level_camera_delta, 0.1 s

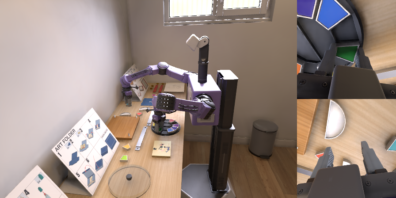R -210 725 1552, 0 100 0, -47 0 88, 60. L 34 788 1239, 0 100 0, -65 0 -76, 42. Base. Camera 816, -2 41 91, 100 6 0

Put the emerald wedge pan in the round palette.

R500500500 L500500500500500500518 B500500500
